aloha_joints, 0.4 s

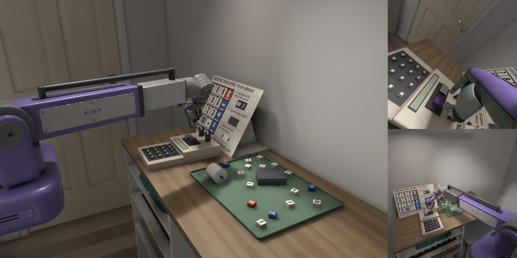R joints -15 89 149 37 -73 -78, 670 277 124, 8 3 -100, 9 100 4, 8, tips 15 28 122, 15 67 123, 7 36 86, -9 31 78, -18 32 69. Torso joints 695. Base. Camera 163 -818 558, 40 85 -34, 90 -44 -4
[-0.254, 1.550, 0.149, 0.642, -1.282, -1.356, 0.08, 0.015, 0.028, 0.122, 0.015, 0.067, 0.123, 0.007, 0.036, 0.086, -0.009, 0.031, 0.078, -0.018, 0.032, 0.069, 0.695, 0.000, 0.000, 0.000]

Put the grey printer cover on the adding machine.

[-0.254, 1.550, 0.149, 0.642, -1.281, -1.356, 0.96, 0.015, -0.010, 0.121, 0.021, 0.104, 0.118, 0.006, 0.098, 0.123, -0.009, 0.031, 0.078, -0.018, 0.033, 0.069, 0.695, 0.000, 0.000, 0.000]
